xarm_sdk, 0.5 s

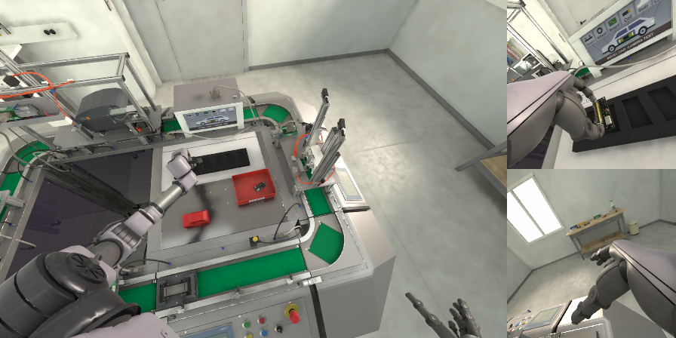R 442 -377 299, 77 37 -51, 45 -89 3, 96, tips 15 -12 123, 26 105 124, 5 106 125, -16 106 122, -40 102 103. L 435 604 80, 15 10 -98, -47 -87 -16, 30, tips 15 -15 124, 23 -75 125, 5 -45 63, -12 -43 56, -28 -40 51. Base. Head 36 60. Camera 214 39 885, 41 29 -87, 59 -81 0
right.set_servo_cartesian([442.0, -377.0, 298.9, 177.0, -59.0, 29.4])
right.set_gripper_position(850)
right.move_thumb(15.0, -12.0, 123.1)
right.move_index(25.9, 105.4, 124.4)
right.move_middle(5.0, 106.3, 125.3)
right.move_ring(-16.1, 106.2, 121.7)
right.move_little(-39.7, 102.0, 103.2)
left.set_servo_cartesian([435.2, 604.4, 80.0, -170.9, -4.8, -28.9])
left.set_gripper_position(265)
left.move_thumb(14.6, -15.0, 124.3)
left.move_index(23.0, -75.1, 125.2)
left.move_middle(5.0, -44.7, 62.7)
left.move_ring(-11.7, -42.5, 55.9)
left.move_little(-27.6, -39.7, 51.3)
base.move(0.0, 0.0, 0.0)
head.move(35.8, 60.0)

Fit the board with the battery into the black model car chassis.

right.set_servo_cartesian([442.3, -376.9, 299.1, 177.0, -59.0, 29.4])
left.set_servo_cartesian([413.0, 547.8, 96.9, -157.6, -16.7, -20.7])
left.set_gripper_position(132)
left.move_thumb(17.0, -30.1, 122.2)
left.move_index(22.1, -60.5, 122.1)
left.move_middle(5.0, -44.8, 62.6)
left.move_ring(-11.6, -42.6, 55.9)
left.move_little(-27.4, -39.8, 51.3)
base.move(-0.1, -0.1, 0.0)
